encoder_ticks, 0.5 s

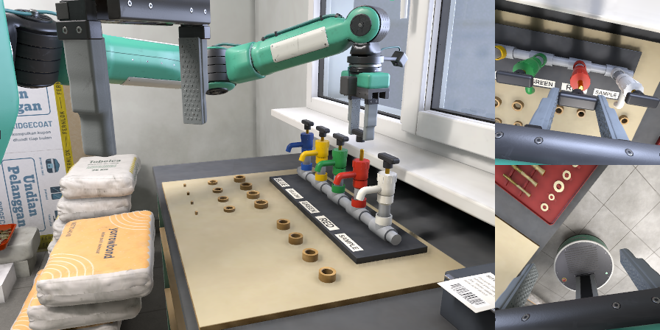R joints 107 23 -89 95 -73 96 -107, 558 -38 344, 0 0 -100, 0 -100 0, 110. L joints 69 64 -52 77 76 -105 48, 616 571 220, 0 0 -100, 65 -76 0, 49. Torso joints 636. Base. Camera 760 -305 403, -40 87 -28, 91 41 -2
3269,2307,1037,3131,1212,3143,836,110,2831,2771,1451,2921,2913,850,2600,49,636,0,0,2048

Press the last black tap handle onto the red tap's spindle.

3270,2307,1038,3130,1213,3144,836,110,2844,2767,1424,2903,2926,865,2595,39,635,0,0,2048
